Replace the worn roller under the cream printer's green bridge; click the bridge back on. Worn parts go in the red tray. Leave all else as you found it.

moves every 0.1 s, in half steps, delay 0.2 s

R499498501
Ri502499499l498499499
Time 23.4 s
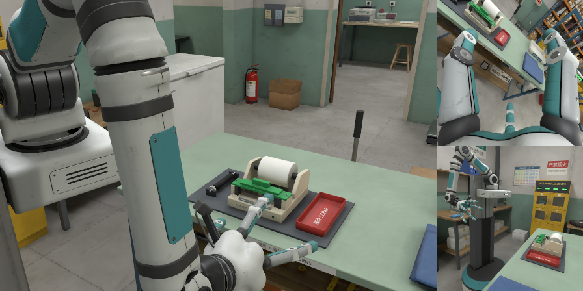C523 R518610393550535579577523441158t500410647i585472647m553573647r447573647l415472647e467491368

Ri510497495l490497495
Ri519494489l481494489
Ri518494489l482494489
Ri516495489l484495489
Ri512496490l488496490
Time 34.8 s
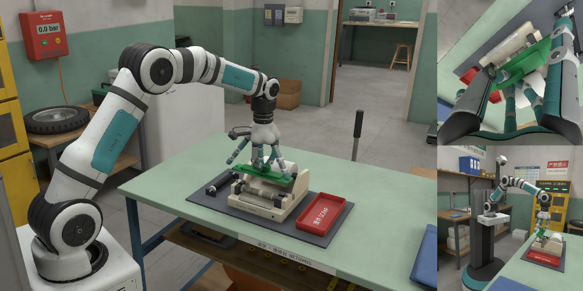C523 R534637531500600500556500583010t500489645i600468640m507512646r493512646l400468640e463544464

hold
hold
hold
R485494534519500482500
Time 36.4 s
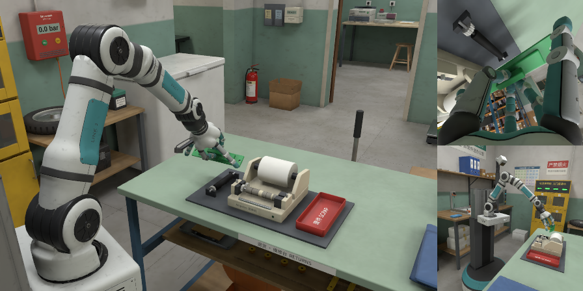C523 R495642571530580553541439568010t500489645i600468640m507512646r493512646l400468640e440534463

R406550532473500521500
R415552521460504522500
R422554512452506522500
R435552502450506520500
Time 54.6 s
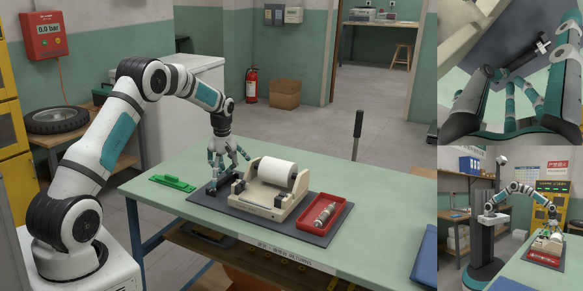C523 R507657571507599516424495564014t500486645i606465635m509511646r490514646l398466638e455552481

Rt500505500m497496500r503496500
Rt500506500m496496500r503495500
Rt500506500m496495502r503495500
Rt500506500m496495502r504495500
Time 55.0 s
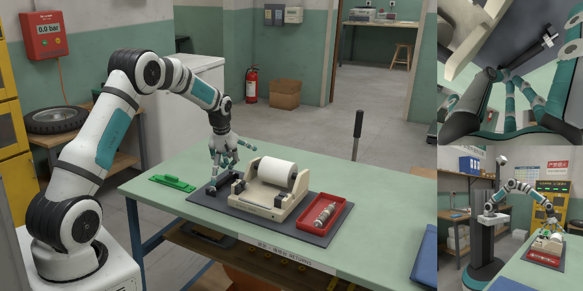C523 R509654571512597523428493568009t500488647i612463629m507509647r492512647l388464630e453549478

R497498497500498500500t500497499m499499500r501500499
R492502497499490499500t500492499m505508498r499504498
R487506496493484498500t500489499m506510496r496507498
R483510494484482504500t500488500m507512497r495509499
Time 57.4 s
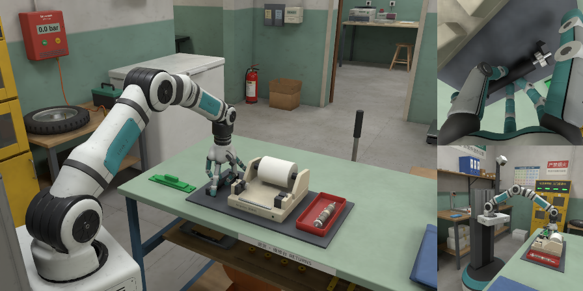C523 R504669569498600502418497557022t500481646i607466634m511516647r489516647l393465634e458562488

R500474497l504502503
R500466497
R501458499503502497500
R513448502519514488500
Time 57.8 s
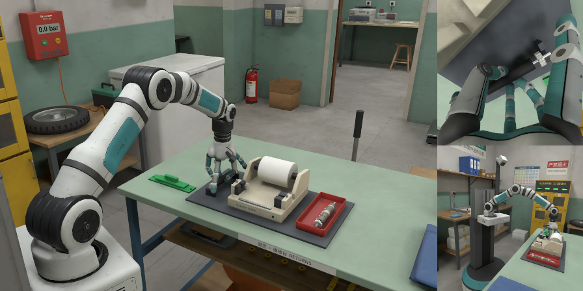C523 R504665569497600502418497557022t500481646i602467638m511516647r489516647l395466636e458561487

R523442503536526479500
R531440495546536478500
R534442484547540480500
R536446468544544485500
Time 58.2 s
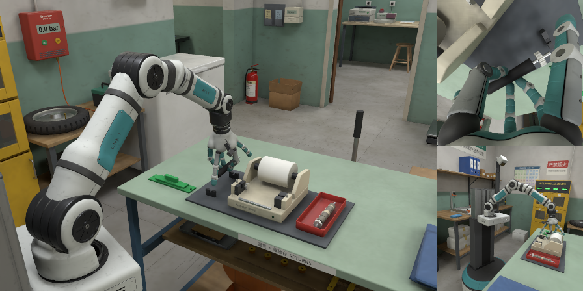C523 R509653570512596524428492569022t500481646i602467638m511516647r489516647l398467638e453547477

R533452454544548491500
R535460441541552499500
R538468433535554508500
R539480428528554515500
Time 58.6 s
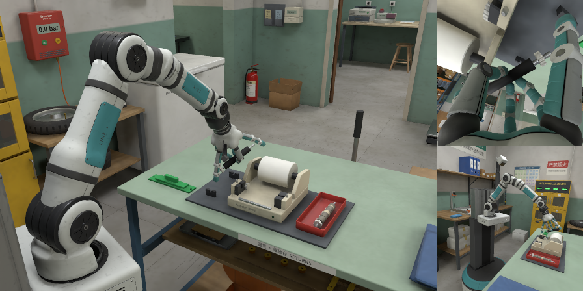C523 R516643564530585544452474583022t500481646i602467638m511516647r489516647l398467638e448538466

R542488426522556523500m500497499r500497499
R542496426517556529500
R541506427508554534500
R536516434499552540500
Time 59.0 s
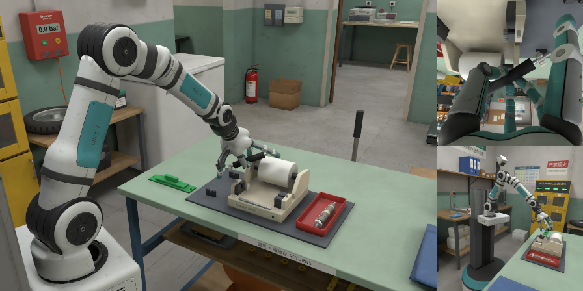C523 R525639548538580546494452588022t500481646i602467638m511515646r489515647l398467638e446533455

R533522443494548542500
R526530452485538542500
R518536463482528539500
R507532479488516525500
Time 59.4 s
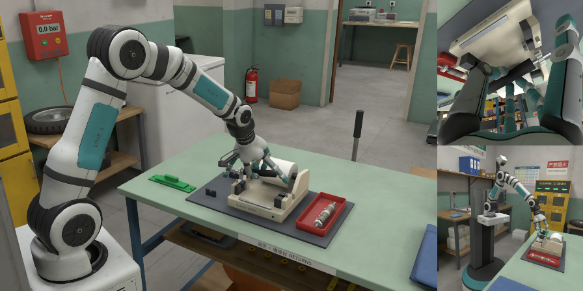C523 R533644534527591532541459582022t500480646i602467638m511515646r489515647l398467638e451534454

R500522492
R497510497
R499502499
hold
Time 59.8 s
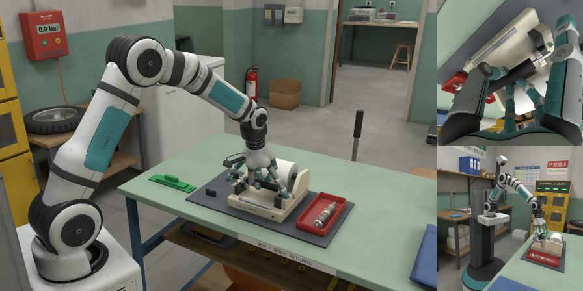C523 R534651531516596523554472579022t500480646i602467638m511515646r489515647l398467638e458539458

hold
R500506497
R500514497
R501516499501500501500
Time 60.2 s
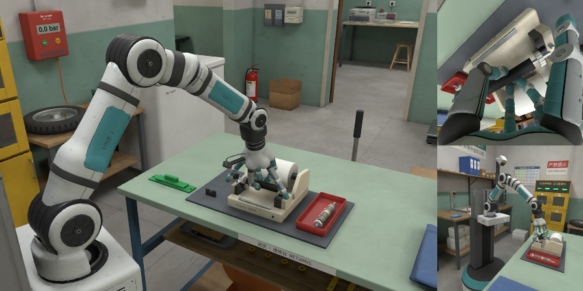C523 R534652531516596523554472579022t500480646i602467638m511515646r489515647l398467638e459539458

R501516499
R500516497
R497516497
R499514499
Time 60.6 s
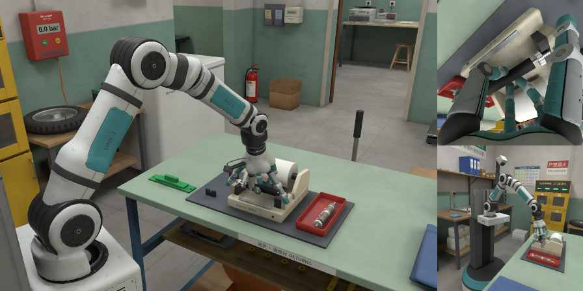C523 R534655531515596523554472579022t500480646i602467638m511515646r489515647l398467638e460540459

R500512497
R500508497
R500504497
hold
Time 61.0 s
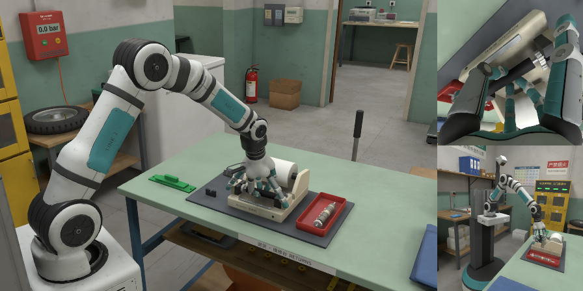C523 R534659531515596523554472579022t500480646i602467638m511515646r489515647l398467638e461541460

hold
hold
Rt500501499m500499499r500499499
R500496497t500499500m500499500r500499500
R500494497m500501500r500501500
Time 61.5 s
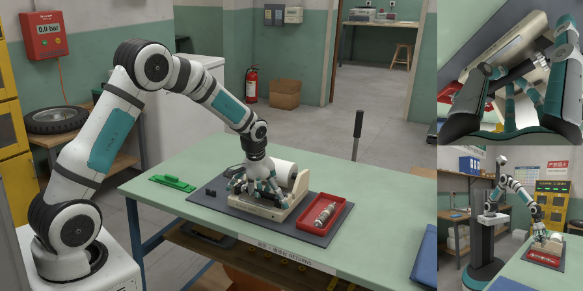C523 R534659531515596523554472579022t500480646i602467638m511515646r489515647l398467638e461541460

R499494499m501501500r499501500
R499490499t500499500m501501500r499502500
R500486497m501502500
R500478497t500495500i501500499m503505500r497505500l499500500
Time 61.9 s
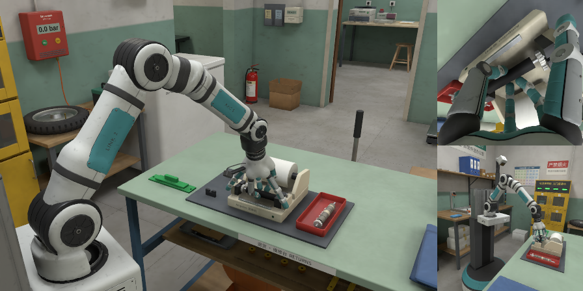C523 R534659531515596523554472579024t500479647i602467638m511515646r488516647l398467638e461541460

R497470500501500499500t500494500i506498496m504506500r496506500l495498496
R479462510512500486500i508498493l493497494
R460460522520500475500i508497493l493497494
R440462533523500472500i506498495l494498495
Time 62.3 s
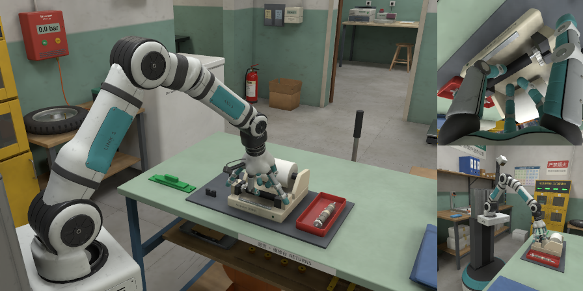C523 R534653532517595525554470579035t500474647i604466636m515520646r485520646l395466636e457538457

R427468543524498476500i504499496m501501500l496499496
R416476551523496483500
R409484558520494492500
R401494562517494500500i502499498
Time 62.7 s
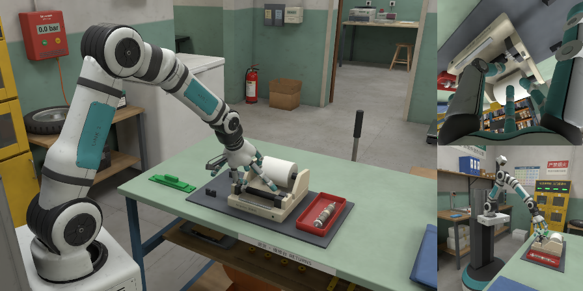C523 R522646539533586539546449573039t500472647i612463630m516522646r484522647l389464631e447532453

R397502563513494504500i502499498
R394508563508492509500l499500500
R393512565504494513500i504499496
R394518563497496517500i504499496
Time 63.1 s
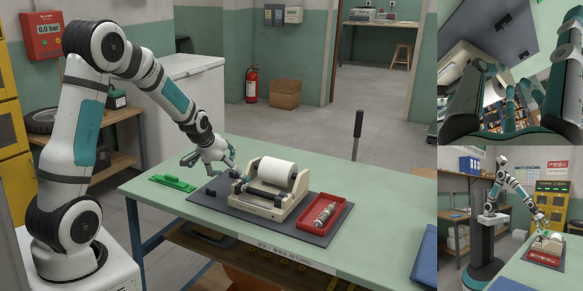C523 R501645553533580551542440568039t500472647i609464632m517522646r484522647l388463629e439530454

R396522562491496520500
R400526558483498520500i503499498
R406526552476502521500
R416526545467504521500i503499497
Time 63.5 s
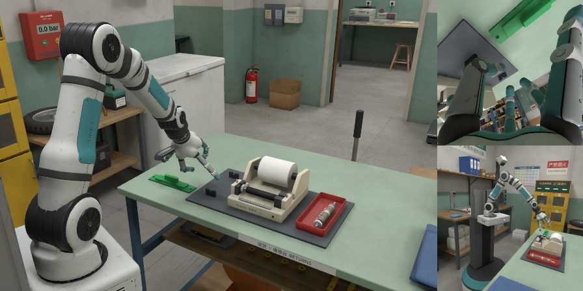C523 R478649568522584550547446570039t500472647i609465632m517522646r484522647l387463629e435533462

R429522536466504519500
R457512519479502512500
hold
hold
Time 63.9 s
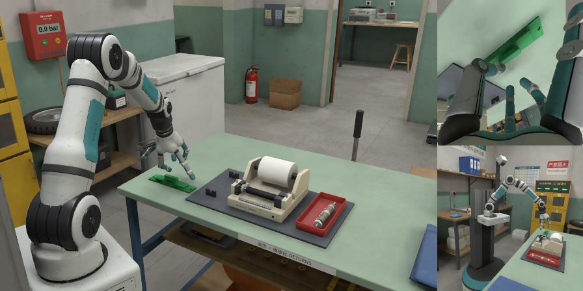C523 R458656578510595529555471578039t500472647i612464630m517522646r484522647l387463629e433540476

hold
hold
hold
R500506503499500501500t500503500m498498500r502497500
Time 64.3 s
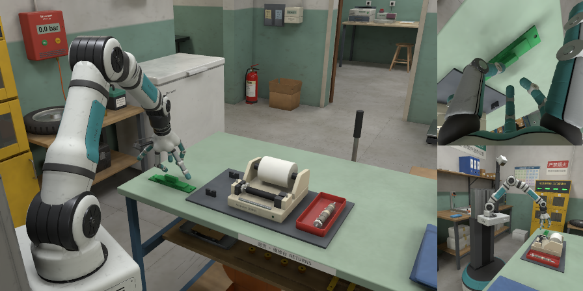C523 R457656578508596526555474579039t500472647i613463629m517522646r484522647l387463629e433541477

R501514504496500501500t500505498m498498499r502497498
R501520504486500505500t500516492i496501504m492489494r509488493l503501502
R500520506474500508500t500501500i500500499m499499500r501499500l500500499
R500526506467500509500t500505498i499500501m497496498r503496498l501500500
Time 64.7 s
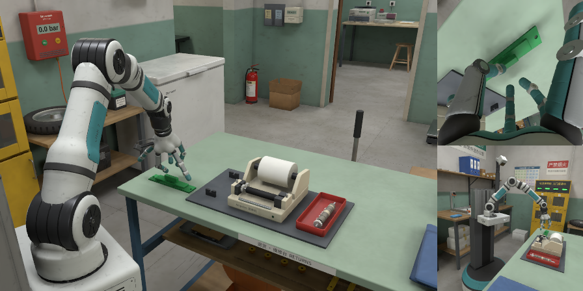C523 R457659579507597523556477580034t500476646i613463629m515521646r486520646l387463629e433543479

R501530504469500508500t500511494i497501502m493491495r506491495l504501504
R501532501482500507500t500498501i502499498m501502501r499502501l499499499
R500532497494500503500t500493505i503499497m503505504r496505504
R499524496t500492506m504505505r496505505
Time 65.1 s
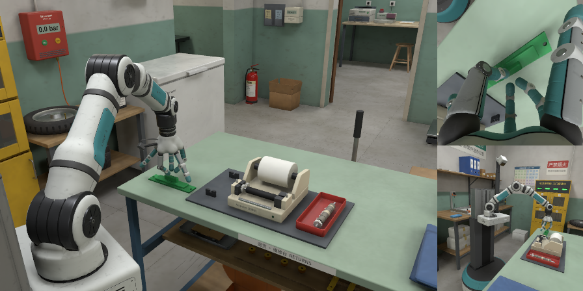C523 R457665580500600501557499582013t500488640i609465633m509513642r491512641l389464631e436554490

R500512497t500499503m500500503r500500503
R500504497t500504501m498497501
Rt500505500m497496500r503496500
Rt500505500m497495500r503496500
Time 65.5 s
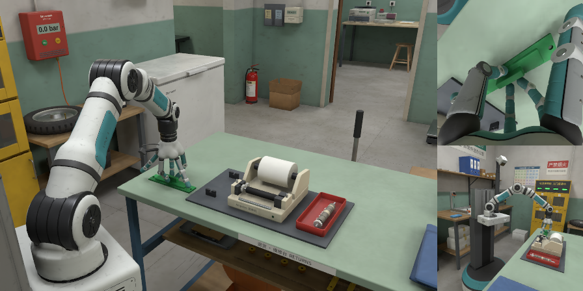C523 R457670580500600500557500582024t500481647i610464632m512517647r488516647l392464633e437557493

Rt500506500m497495500r503495500
Rt500505500m497495500r503496500
Rt500500499r501499499
Rt500517489i501500499m491487490r509487490l497500497
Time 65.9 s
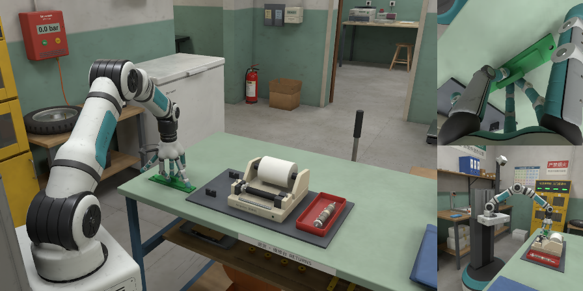C523 R457670580500600500557500582015t500485647i610464632m510513648r491513647l392464633e437557493

Rt500531475i499501501m483476478r517476479l499500500
Rt500540463i496502504m478470468r521470470l502501502
Ri494502505m480471470l505501504
Ri494502505r518471472l506502505
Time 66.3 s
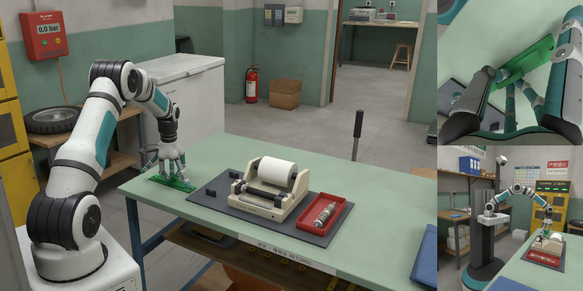C523 R457670580500600500557500582009t500487646i608465633m507511646r493511645l392465634e437557493

Rt500537465i495501504l506502504
R499494499i496501503l504502503
R499492499
R511480500511498495500m482470470l505502503
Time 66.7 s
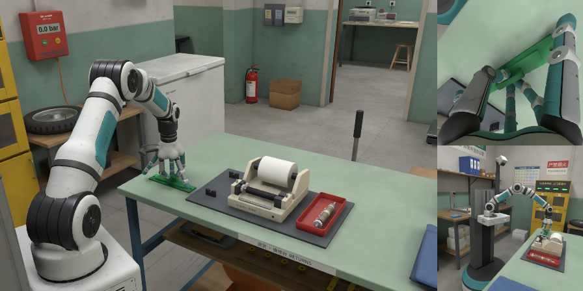C523 R457670580500600500557500582009t500488645i602467638m506511646r494511645l399467639e437557493

R532462505533496485500
R554446501547496480500
R571438493553494477500i499500501r517470472l504501502
R585436482550494477500
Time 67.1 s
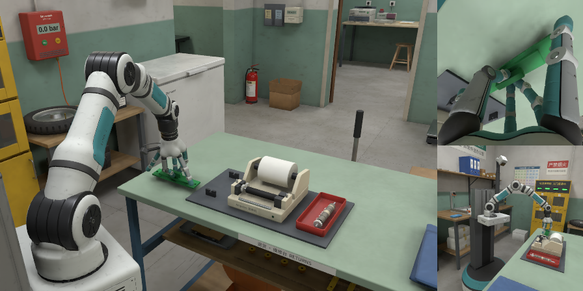C523 R462665582507599516554483582009t500488645i601467640m506511646r494511645l403469642e437552488

R592436472541496477500l504501502
R597438462533498476500
R598442452522500479500m483469470l503501501
R600448442510502482500
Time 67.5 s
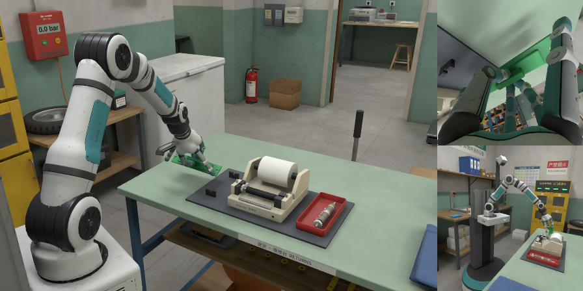C523 R481651578522585548545447572009t500488645i599468640m506511646r494511645l407470643e438539472

R601454438500504486500r516470472l503501501
R600462434492508491500
R600470428484510498500
R595480422476510507500
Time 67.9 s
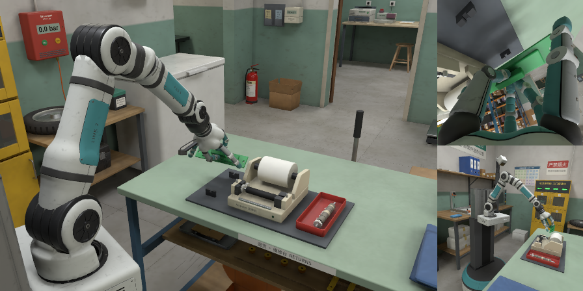C523 R504640566532579553540438568009t500488645i599468640m506511646r494511645l410471645e441533461

R589488419469508514500
R580498419463508522500
R568508418458506532500m484469471r515469473
R551514423456504538500
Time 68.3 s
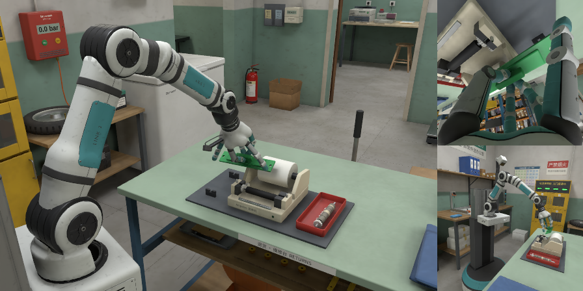C523 R524637549529589534548455576009t500488645i599468640m506511646r494511645l411471645e447534457

R535520433457502539500
R521522452468500531500
R507522476484500515500
R499516493
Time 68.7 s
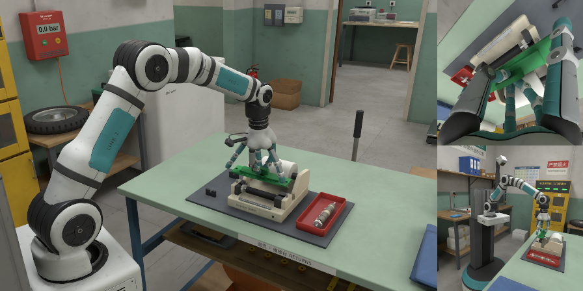C523 R535642532502600502556497583009t500488645i599468640m506511646r493510645l411471645e463545464

hold
R499500499m485468470
hold
hold
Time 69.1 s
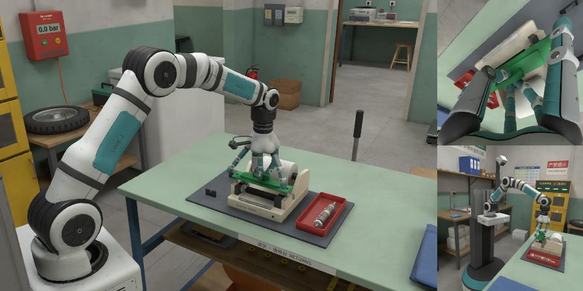C523 R534644531500600500556500583009t500488645i599468640m506511646r493510645l411471645e465546465

R497504497
R497510497501498499500m485468471r514469473
R499512496
R500510497
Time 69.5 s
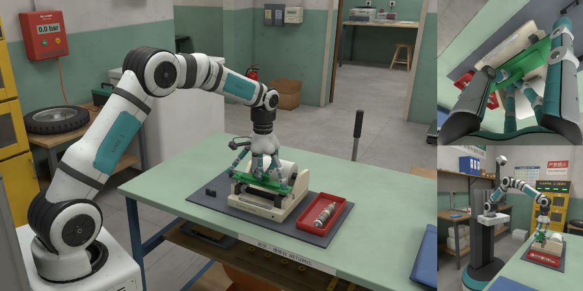C523 R534646531500600500556500583009t500488645i599468640m507510646r494510645l411471645e465546466

R500510497
R500510497
R500510497
R500510497m486468471r513469474
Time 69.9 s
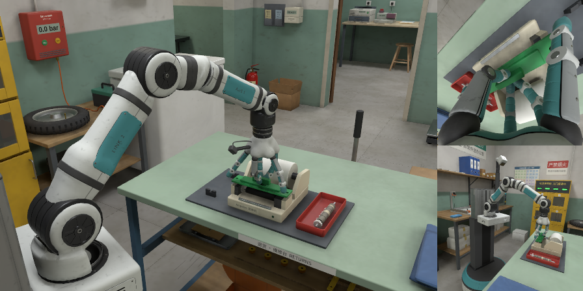C523 R534648531501600500555499583009t500488645i599468640m507510646r493510645l411471645e465547466

R500512497
R500512497
R499512496
R500518497
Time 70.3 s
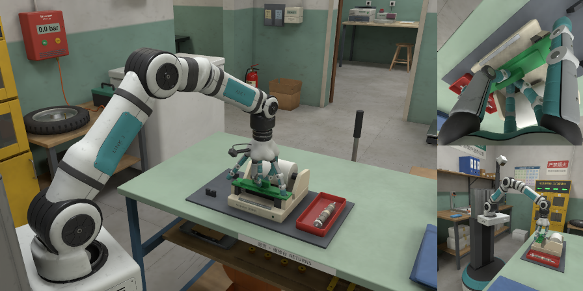C523 R534650531501600500555499583009t500488645i599468640m507510645r493510645l411471645e466547466

R500520497
R499522496m480471470r520472471
hold
hold
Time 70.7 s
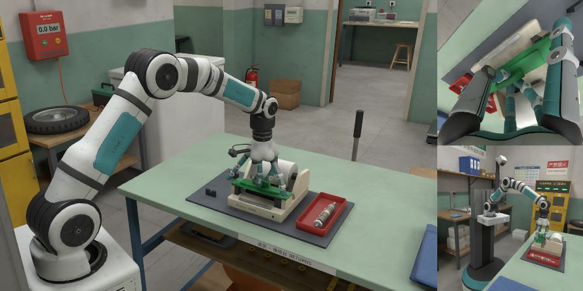C523 R534650531501600501555499583009t500488645i599468640m507510645r494510645l411471645e466548467

R500528497
R500532497
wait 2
R500518497
R500504497
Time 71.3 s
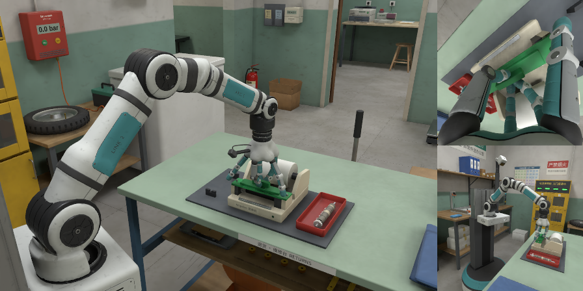C523 R534651531501600501556499583008t500488645i599468640m506511645r494511645l411471645e466548467

R500498497
R500496497
R500494497
hold
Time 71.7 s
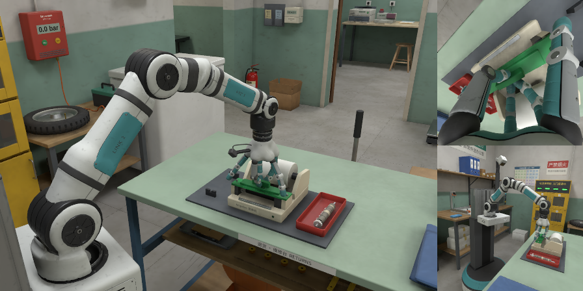C523 R534651531500600500556500583009t500488645i599468640m506511645r494511645l411471645e466548467

hold
R500496497t500521485m489483487r511484487
R500498497t500499500m500499500r500499500
Rm500501500r500501500
R500496497
R500494497t500501499m500500499r500500499
R500488497t500500499m500500499r500500499
